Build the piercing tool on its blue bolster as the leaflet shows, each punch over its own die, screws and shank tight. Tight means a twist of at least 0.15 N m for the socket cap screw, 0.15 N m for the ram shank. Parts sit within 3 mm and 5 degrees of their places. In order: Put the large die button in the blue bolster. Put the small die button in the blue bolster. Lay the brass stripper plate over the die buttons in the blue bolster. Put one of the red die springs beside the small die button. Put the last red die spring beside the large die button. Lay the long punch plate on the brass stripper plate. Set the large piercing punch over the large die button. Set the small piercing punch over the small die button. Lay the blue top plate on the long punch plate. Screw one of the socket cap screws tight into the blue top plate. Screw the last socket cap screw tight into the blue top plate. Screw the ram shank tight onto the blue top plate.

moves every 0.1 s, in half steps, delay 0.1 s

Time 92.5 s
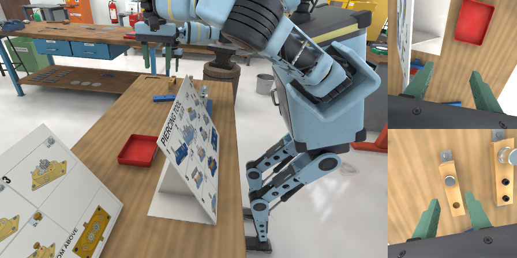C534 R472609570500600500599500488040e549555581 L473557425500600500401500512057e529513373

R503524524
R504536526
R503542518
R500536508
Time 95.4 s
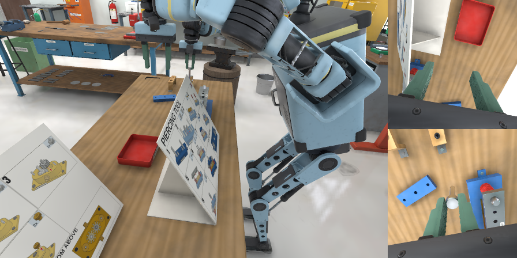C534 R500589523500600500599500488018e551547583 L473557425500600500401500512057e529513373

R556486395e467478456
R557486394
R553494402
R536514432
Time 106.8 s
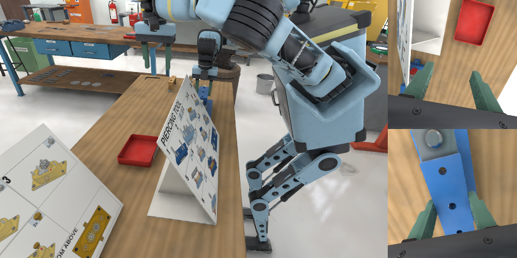C534 R516608487500600500599500487058e538554563 L473557425500600500401500512057e529513373

hold
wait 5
R499500503
hold
hold
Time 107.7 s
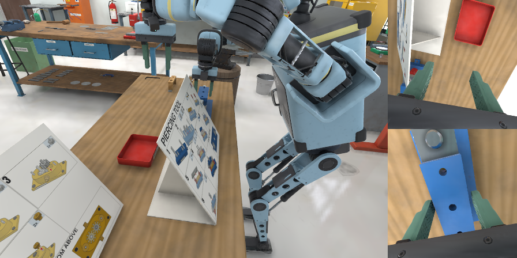C534 R516608488500600499599500487057e538554563 L473557424500600500401500512057e529513373

hold
R499474498
R499448503500498500500
R495430525500490500500e510458518
R489430554500478500475e523458539
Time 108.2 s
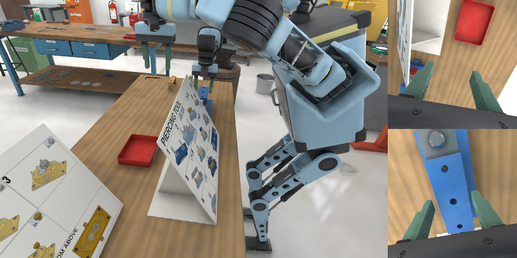C534 R515603488500600499599500488057e538551564 L473557424500600500401500512057e529513373

R484468582500466500500
R479514603500458500500
R476540612502454499500
R474546613502454499500
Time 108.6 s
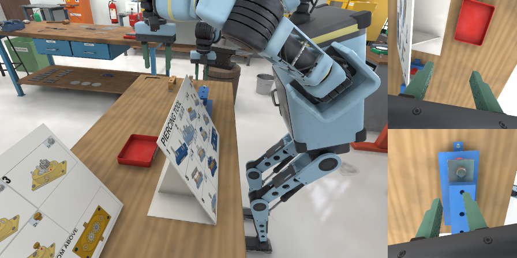C534 R511597507500600499599500516032e548550579 L473557425500600500401500512057e529513373

R475546610500454500500
R477546610501454502500
R477544610503454501500e551512545
R478542605502456499500
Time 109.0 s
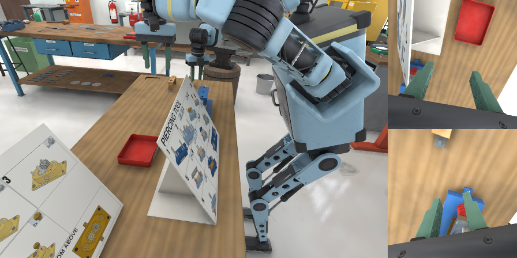C534 R506607532500600499588500548032e560555591 L473557424500600500401500512057e529513373

R482534583502464499500
R487526560500474500500
R493512531501486502500
hold
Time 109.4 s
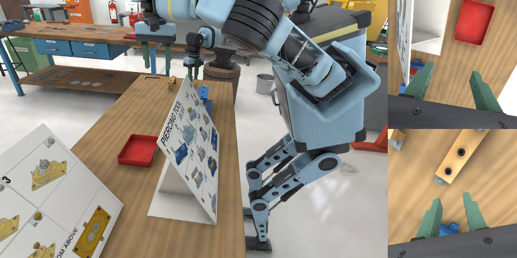C534 R503613547501600499574500567032e565556595 L473557425500600500401500512057e529513373

hold
R499500498
hold
hold
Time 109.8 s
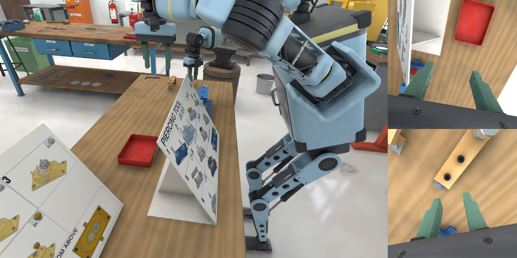C534 R502614549500600500573500568032e566556595 L473557424500600500401500512057e529513373

R490516507
R480532517
R479546519
R480550517
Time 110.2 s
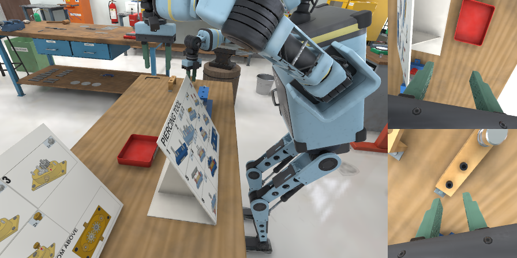C534 R500619551500600500573500568032e565558595 L473557424500600500401500512057e529513373

R486542510
R497530503500500500500
R500516500
R500506500
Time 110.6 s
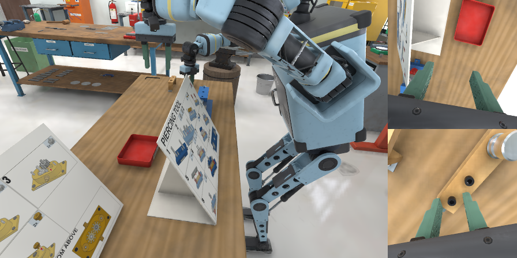C534 R498627553500600500573500568032e564562593 L473557425500600500401500512057e529513373

hold
R500500500500500500467
hold
hold
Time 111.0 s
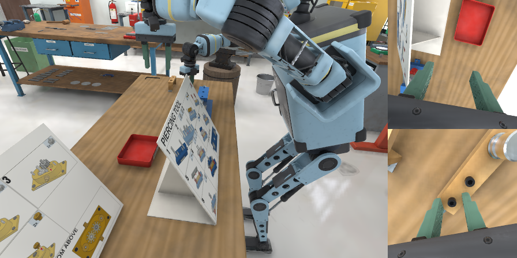C534 R497627553500600500573500568023e564562593 L473557425500600500401500512057e529513373

hold
hold
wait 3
R500472500
R499442498
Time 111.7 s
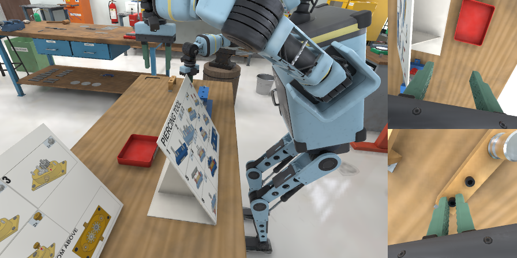C534 R498627553500600500573500568012e564562593 L473557425500600500401500512057e529513373

R501412489500494500500e496460501
R506398473500482500500
R513404441500462500500
R518424411500442500500
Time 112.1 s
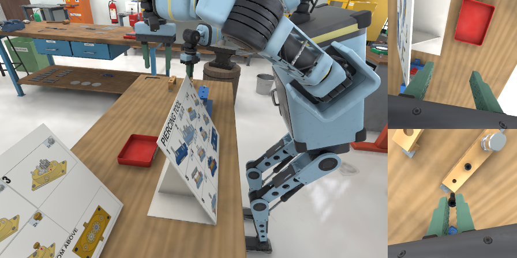C534 R499605546499600500562501578012e562553593 L473556425500600500401500512057e529513373

R523446390502430499500
R525462384501426497500
R524464382499424498500e448478447
R524466382498424499500e448476441
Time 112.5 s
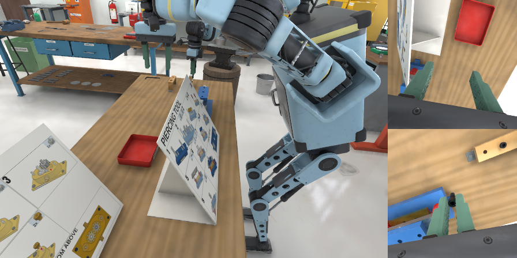C534 R503596524500600501519499598012e555550586 L473557424500600500401500512057e529513373

R524466382498424501500
R525466384500424500500
R526464381500422500500
R525470384500424500500
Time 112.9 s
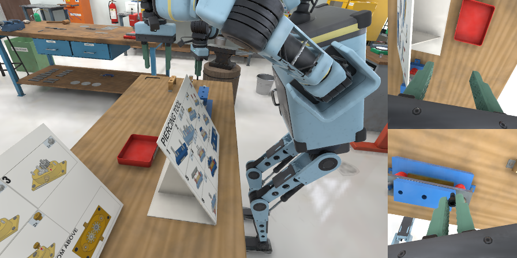C534 R509588499500600500461500592012e543545571 L473557425500600500401500512057e529513373

R522492395500432500500
R520514408498442501500
R511538442498462501500
R505550475500484500500
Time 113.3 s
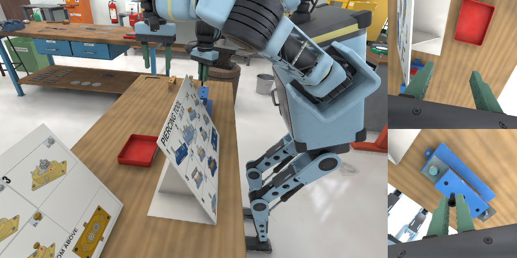C534 R514588477500600500423500563012e534544553 L473557424500600500401500512057e529513373

R502536493e497514499
Re501500504
R501500502498500501500
hold
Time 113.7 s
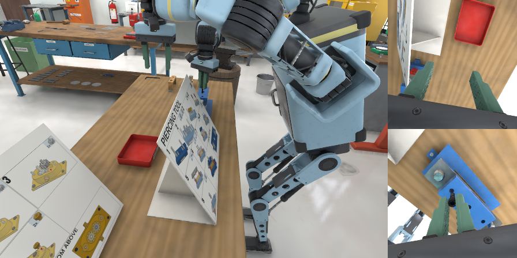C534 R514594475500600500420500560012e533547551 L473556425500600500401500512057e529513373

hold
R500508500
R502516499
R502518499
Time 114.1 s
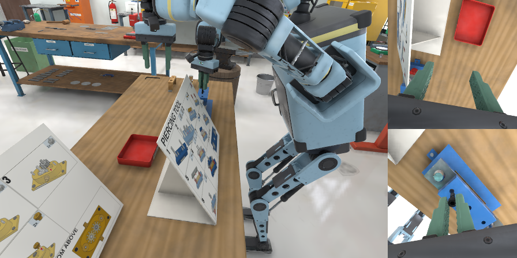C534 R514596475500600500420500560012e533548551 L473557424500600500401500512057e529513373

R500514500
R500514500
R500514500
R500510500
